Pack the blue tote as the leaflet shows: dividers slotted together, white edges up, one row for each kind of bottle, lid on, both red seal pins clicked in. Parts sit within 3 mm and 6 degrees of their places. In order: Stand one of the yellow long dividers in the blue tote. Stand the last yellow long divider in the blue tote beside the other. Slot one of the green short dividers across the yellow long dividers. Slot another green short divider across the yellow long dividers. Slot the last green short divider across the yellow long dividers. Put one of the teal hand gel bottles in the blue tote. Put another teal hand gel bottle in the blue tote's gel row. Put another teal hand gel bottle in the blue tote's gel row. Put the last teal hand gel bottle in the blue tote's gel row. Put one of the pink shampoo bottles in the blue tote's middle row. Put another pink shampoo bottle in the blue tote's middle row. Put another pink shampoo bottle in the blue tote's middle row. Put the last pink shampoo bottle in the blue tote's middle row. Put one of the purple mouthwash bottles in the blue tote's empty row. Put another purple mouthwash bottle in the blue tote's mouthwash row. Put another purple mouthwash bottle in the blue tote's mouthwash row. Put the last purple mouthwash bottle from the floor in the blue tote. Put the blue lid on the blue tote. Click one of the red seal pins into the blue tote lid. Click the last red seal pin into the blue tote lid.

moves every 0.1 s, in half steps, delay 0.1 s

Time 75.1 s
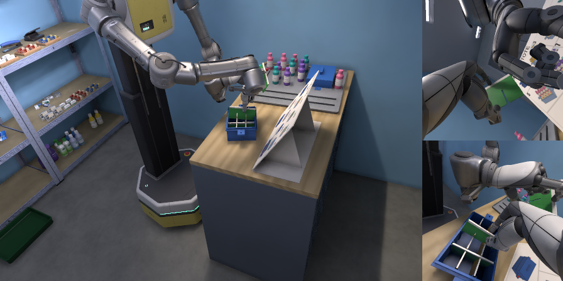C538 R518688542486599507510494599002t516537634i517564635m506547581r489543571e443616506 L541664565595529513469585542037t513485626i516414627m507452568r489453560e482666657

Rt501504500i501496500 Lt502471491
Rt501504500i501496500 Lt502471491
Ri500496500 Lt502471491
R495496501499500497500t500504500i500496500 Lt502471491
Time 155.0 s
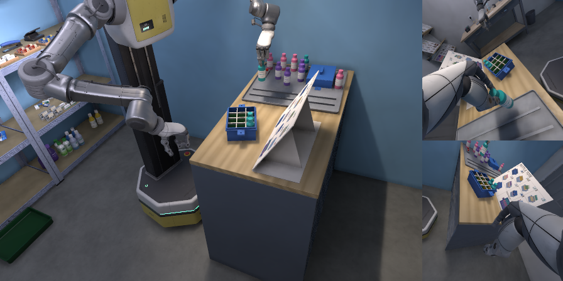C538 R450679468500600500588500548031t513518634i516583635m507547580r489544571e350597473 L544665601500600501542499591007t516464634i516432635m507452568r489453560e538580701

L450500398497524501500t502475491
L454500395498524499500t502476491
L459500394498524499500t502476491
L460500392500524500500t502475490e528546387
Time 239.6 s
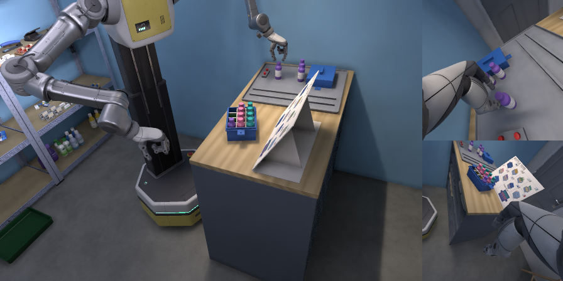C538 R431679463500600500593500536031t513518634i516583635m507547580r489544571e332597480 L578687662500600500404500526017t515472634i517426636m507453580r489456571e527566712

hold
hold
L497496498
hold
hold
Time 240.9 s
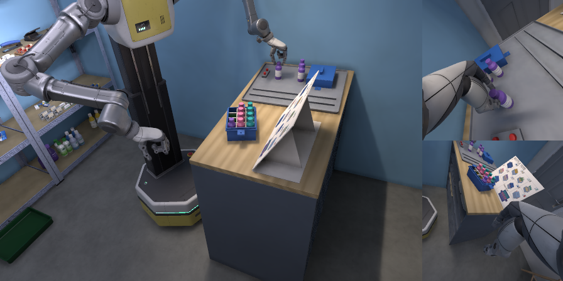C538 R431679463500600500593500536031t513518634i516583635m507547580r489544571e332597480 L578694661500600500403500526012t515469635i517431636m507453580r489456571e526574714

Lt501494500i500502500
Lt501494498i501507498
Lt501485495i502517494m500500497r500500497
L497494501t502477491i504526489
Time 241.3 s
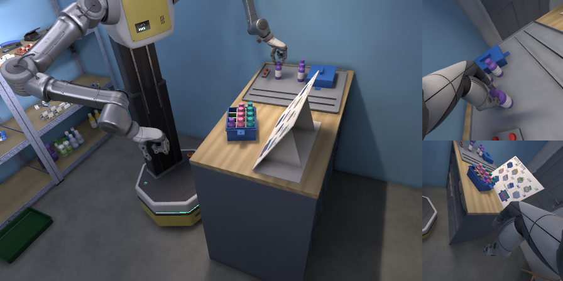C538 R431679463500600500593500536031t513518634i516583635m507547580r489544571e332597480 L578694661500600500403500526009t516467635i517432636m507452580r489456571e526574714

L498474496500504500500t502475490i504526489m500500496r500500497
L495452485500506500500t503474490m500500497r500500497
L493440457500508500500t503474491m500500497r500500497
L487442426500512500500t503474491i505525490m500500497r500500497
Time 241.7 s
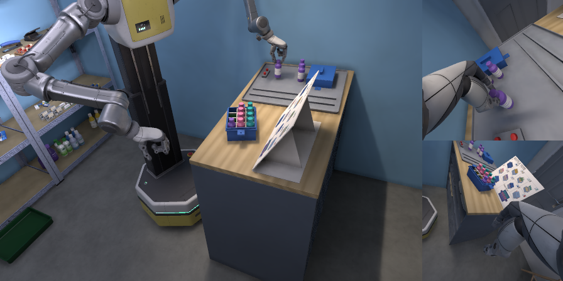C538 R431679463500600500593500536031t513518634i516583635m507547580r489544571e332597480 L577688659500600500404500528008t516467634i517434635m507452576r489456567e527566712

L485456406500512500500t502474491m500500497r500500497
L483472398500510500500t502474491m500500497r500499497
L482478395500510500500t502475491i495525489m500500497r500499497
L479478396500512500500t503475491i493525489m500500497
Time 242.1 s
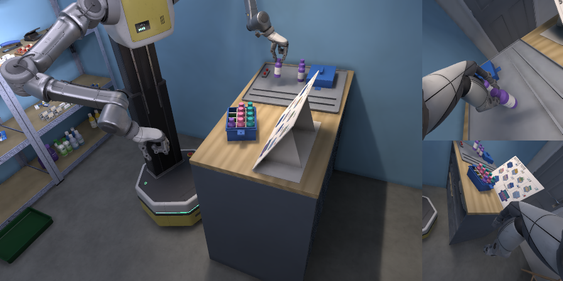C538 R431679463500600500593500536031t513518634i516583635m507547580r489544571e332597480 L575680638500600500407500536006t516465634i529436636m507452572r489456563e531569708

L475478398498512499500t504475491m500500497r500499498
L471478398498510499500
L466476398500510500500i505525490m500499498r500499499e528552459
L461476399500512500500e529550454
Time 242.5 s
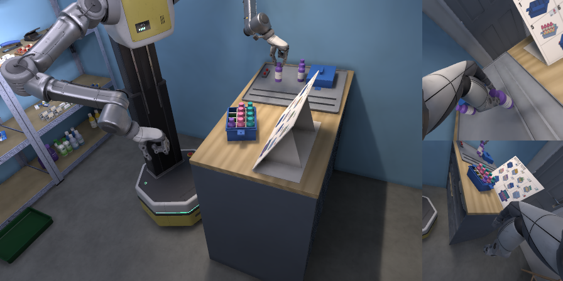C538 R431679463500600500593500536031t513518634i516583635m507547580r489544571e332597480 L569675616500600500410500544008t516466634i517434636m507452569r489454561e536580701

L457478402498512499500e527554449
L454478404498512499500e524556449
L449476408500512500500i501526489r500499499
L445476411500512500500
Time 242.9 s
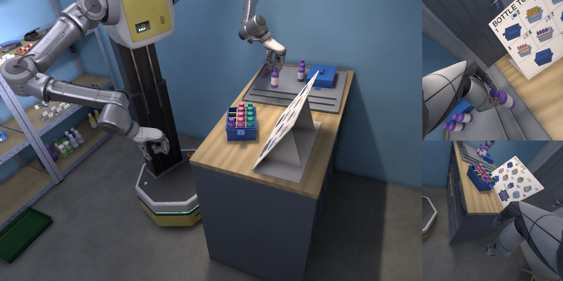C538 R431679463500600500593500536031t513518634i516583635m507547580r489544571e332597480 L560671594500600500414500551008t516466634i521434636m507451568r489454561e541591690

L440476412500512500500
L434478414500512500500
L431478419500510500500e517548418
L427478421499510502500t506475490i499527488e515542414
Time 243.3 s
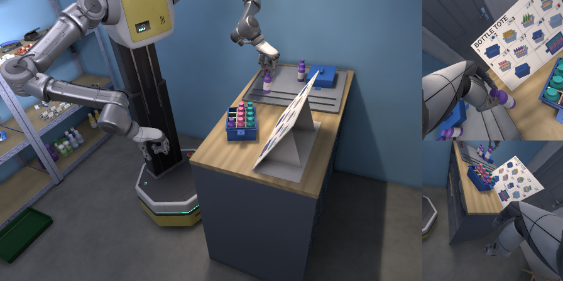C538 R431679463500600500593500536031t513518634i516583635m507547580r489544571e332597480 L547666575500600500419500559008t516466634i523434636m507451568r489453560e545603675

L424476427499512502500t507475490e510540414
L421478429500512500500t507475491e504544408
L418478434500510500500t507475490i502526489e499542405
L415478435500510500500t508474491i503525490e496538403
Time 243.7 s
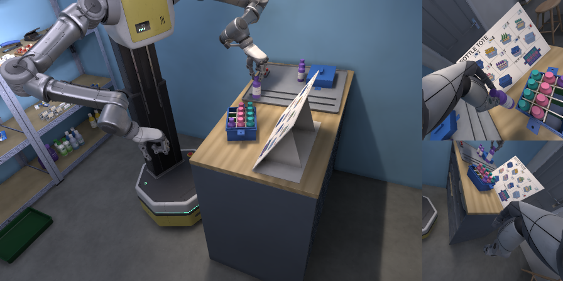C538 R430679463500600500593500536031t513518634i516583635m507547580r489544571e332597480 L531662559500600500424500565008t516466634i518434636m507451568r489453560e546612656

L413482439500512500500t507475491i500526489e490536400
L414486441500512500500t508475491i495528487e485532401
L421502448499512502500t509475491i500527488e480530415
L435518456499512502500t509474491i501526489e478528434
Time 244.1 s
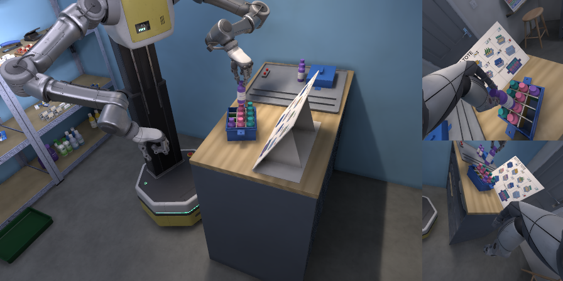C538 R430679463500600500593500536031t513518634i516583635m507547580r489544571e332597480 L512659545500600500430500571008t516466634i519434636m507451568r489453560e543620636

L454536471500510500500t509474491i503525490e479530460
L471546483500508500500t509474490i502526489e480528482
L485548494499506502500t509475490i497528487e486522501
L496540500497506501500t510475491i502526489e491514508
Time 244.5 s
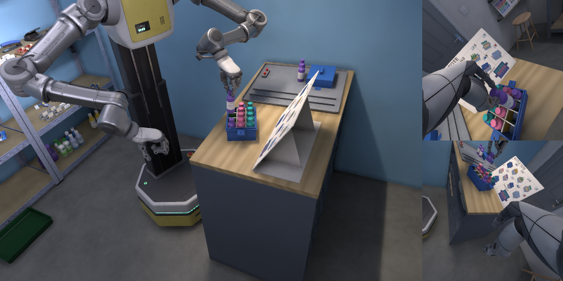C538 R430679463500600500593500536031t513518634i516583635m507547580r489544571e332597480 L503667539500600501435499576008t516466634i518433636m507451568r489453560e539625630

L498522503t510474490
L500506504t510475491
Lt510475490i500527488
L501498503t510475490i500527488
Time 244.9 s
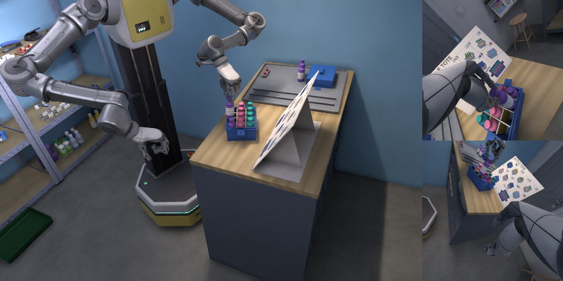C538 R430679463500600500593500536031t513518634i516583635m507547580r489544571e332597480 L503672539500600500436500577008t516466634i522434636m507451568r489453560e538627632

Lt511475491
Lt511475491
L502498504t511475491i501526489
Lt511474490
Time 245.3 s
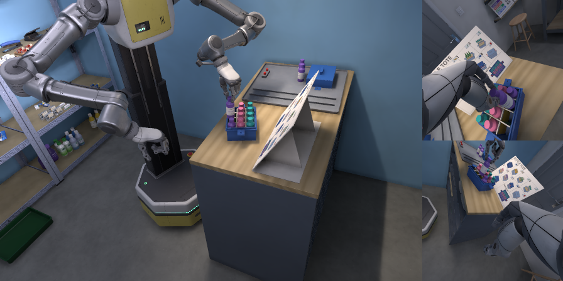C538 R430679463500600500593500536031t513518634i516583635m507547580r489544571e332597480 L503672539500600500436500577008t516466634i519434636m507451568r489453560e538626632

L501498505t512475490i501527488
Lt512475490i495529486
Lt513475491i497528487
Lt513474490i505524490
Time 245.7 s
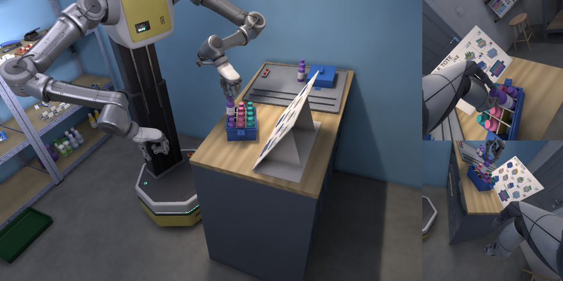C538 R430679463500600500593500536031t513518634i516583635m507547580r489544571e332597480 L503672539500600500436500577008t516466634i517434636m507451568r489453560e539626632

L501500503t513474490
L499502502500500496500t513474490
L498504503500500493500t513475491i502526489
L497506505498500492500t513475491i501527489
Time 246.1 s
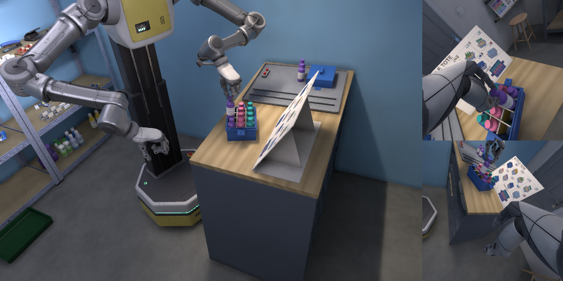C538 R430679463500600500593500536031t513518634i516583635m507547580r489544571e332597480 L503672539502600500436501577007t516465634i521433636m507451568r489453560e538627632

L497508505497500494500t512475491i500527488
L498506503499500495500t513475491
L500504504500500496500t513475491i504525490
Lt513475491i502527489
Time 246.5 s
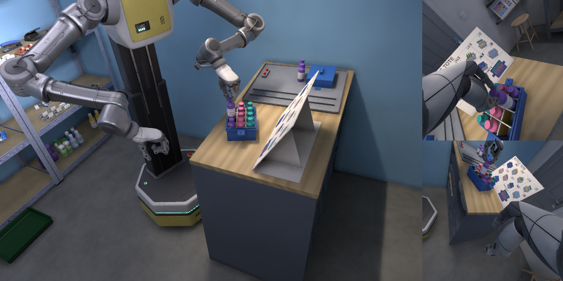C538 R430679463500600500593500536031t513518634i516583635m507547580r489544571e332597480 L503674539506600499437505577008t516466634i521434636m507451568r489453560e537629631

Lt513475491i500527488
Lt513475491i502526489
Lt513475490i505524490
L499502502t513475491i504525490
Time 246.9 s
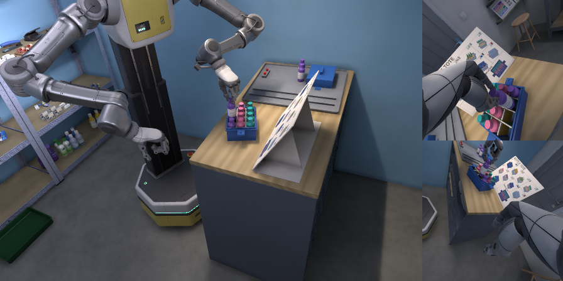C538 R430679463500600500593500536031t513518634i516583635m507547580r489544571e332597480 L503674540507600499437505577008t516465634i520433636m507451568r489453560e537629631

L501510503497500501500t513475491i500528488
L501518503496500502500t513475491i501527488
L501522503t513475491i504525490
L501530503t513475490
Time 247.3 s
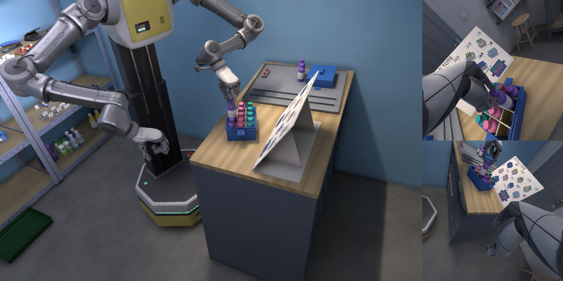C538 R430679463500600500593500536031t513518634i516583635m507547580r489544571e332597480 L503677539506600498437506577008t516466634i516433636m507451568r489453560e536630633

L501546505t512475490e493512505
L504564505t503475491i502526489e490516506
L509574505t503474491e486520508
L513588510t503474492i501523491
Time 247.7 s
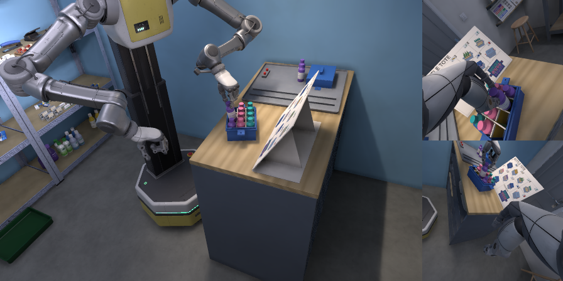C538 R429679463500600500593500536031t513518634i516583635m507547580r489544571e332597480 L501680538506600495437508577010t515470634i519437634m507451568r489453560e535632633

R510502499 L510502499500500500500t503474494i502515495r500500501e501500498
L510468487495502501500t502482496i500500501m500501502r500501502
Lt501489497i500500501
Lt501488496i501503499m500501502r500501502
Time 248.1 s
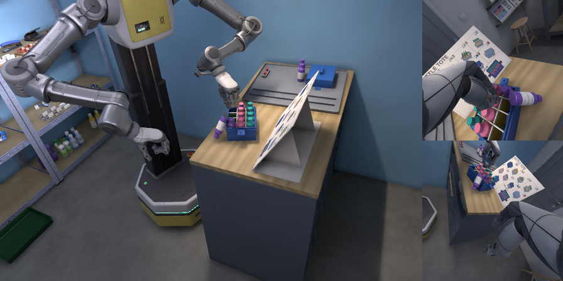C538 R432680462499600500593500537031t513518634i516583635m507547580r489544571e332597480 L503683537505600495437507578000t517460633i519448631m507452569r489454561e535632633

Lt501487496i501506498
Lt501486495i501508497
Lt501485494i501509496
L504502500t499502501i498491504m500501510r500502509
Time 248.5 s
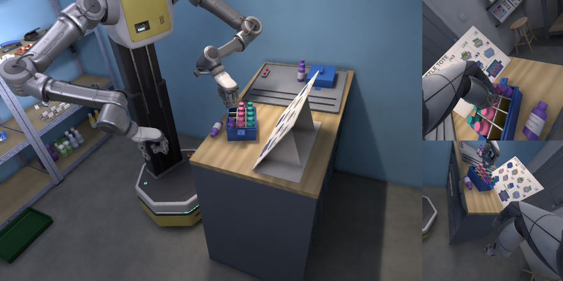C538 R430679463500600500593500536031t513518634i516583635m507547580r489544571e332597481 L501681538506600495437508578000t517459633i519448632m507452570r489454562e535632633

Lt500500501i499493504
L499490506
L499474509503500499500t500498501i500501501
L501466510i500504500
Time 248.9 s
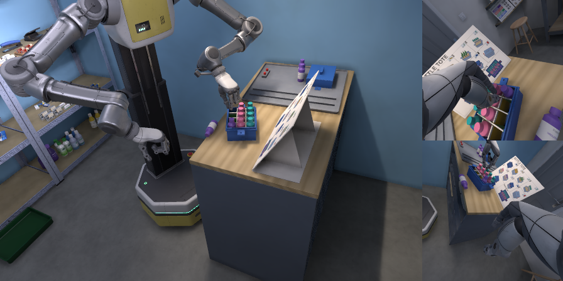C538 R430679463500600500593500536031t513518634i516583635m507547580r489544571e332597481 L502680538506600495437507578000t517459634i518441636m507453580r489456571e535631633

L503464511503498499500t500497500
L504466509503498499500t500498499i500503499
L505470507t501488496i502514495m500500498r500500498
L501480505503500499500t502479491i504522490m500500496r500500497
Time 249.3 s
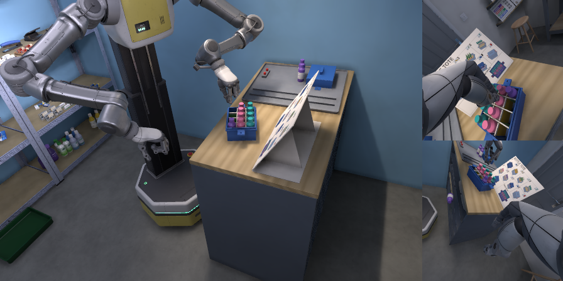C538 R430679463500600500593500536031t513518634i516583635m507547580r489544571e332597481 L502673539506600497437506577000t517457634i518444636m507453580r489456571e537629632

Lt502481493i504520492r500500497
Lt502491497i502509497m500500497r500500497
Lt501498499i501502499m500500497r500500497
Li501501499m500500497r500500497
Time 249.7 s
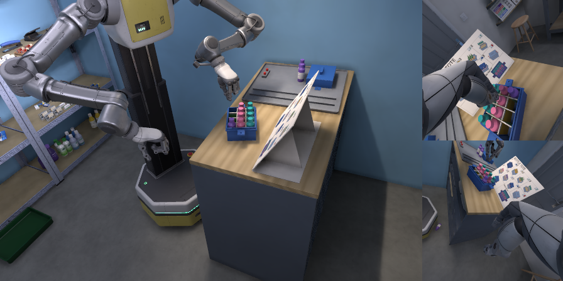C538 R430679463500600500593500536031t513518634i516583635m507547580r489544571e332597481 L502672540506600498437506577000t517457634i518446635m507453575r489456567e537628631

Li500501500m500499497r500499498
Lt501496499m500499500r500499500
Lm500500502
Lt501495498i500502499m500500502
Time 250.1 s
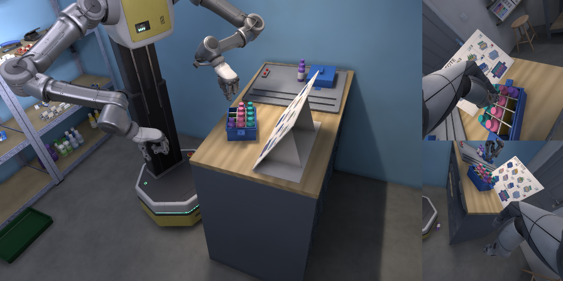C538 R430679463500600500593500536031t513518634i516583635m507547580r489544571e332597481 L502672540506600498437505577000t517458634i519445635m507452573r489455565e537628631

hold
Lm500500499
hold
L505496507500498500500t501496499i501499500e505492503
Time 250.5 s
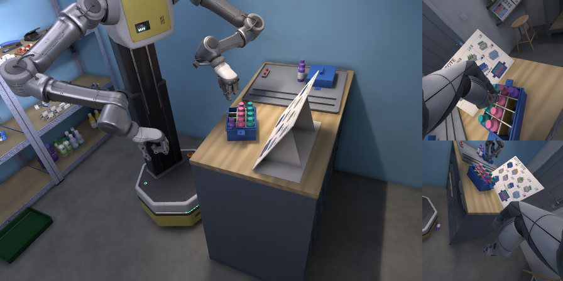C538 R430679463500600500593500536031t513518634i516583635m507547580r489544571e332597481 L502672540506600498437506577000t517459634i519447635m507453574r489455566e537628631

L520490521500496500500t500502500i500492502m500500502r500501502e512484519
L538486538499492502500t498511500i498481502m500500505r500501504e520478541
L560494560499488502500t497516500i497477502m500500506r500501505e524474571
L576504573499488502500t498513500i498482500e523466592
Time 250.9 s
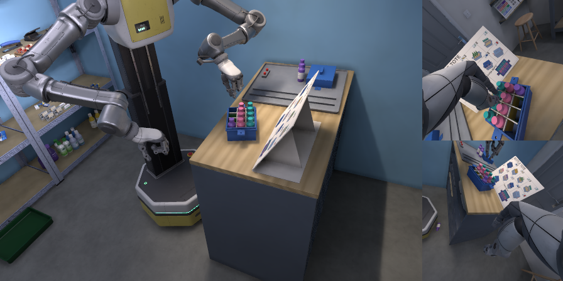C538 R430679463500600500593500536031t513518634i516583635m507547580r489544571e332597481 L510670547506600498432505574010t516468634i517432637m507453578r489456569e541624640

L584508578500488500500i499492499e519460599
L584508578500488500500t500501500e513456598
L581510579501486503500e509452593
L580512578501486503500t500499500e507448589
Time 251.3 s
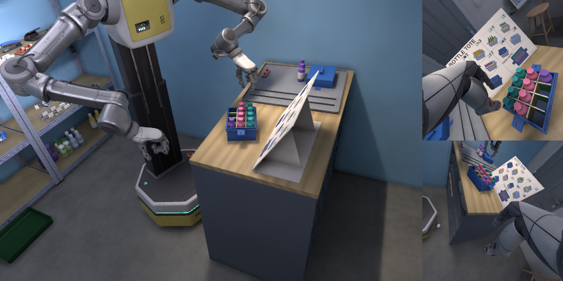C538 R430679463500600500593500536031t513518634i516583635m507547580r489544571e332597481 L528672563505600499426504567020t515474634i517424636m507453580r489456571e544614662

L581510579500488500500e501446583
L581510579500488500500e496444579
L579510580500486500500e495442573
L578510581500486500500t500499500
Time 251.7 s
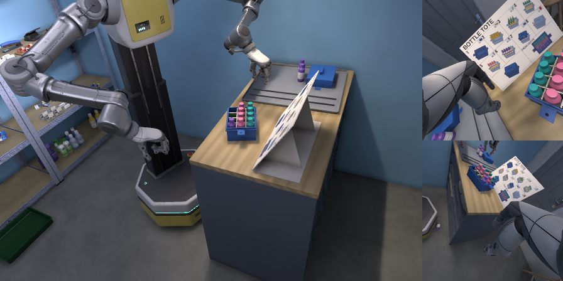C538 R430679463500600500593500536031t513518634i516583635m507547580r489544571e332597481 L546675580504600499420503560019t515473634i516424636m507453580r489456571e543602680

L578508581500488500500
L578510581499488502500
L578510581499486502500
L575510582500486500500e489450535
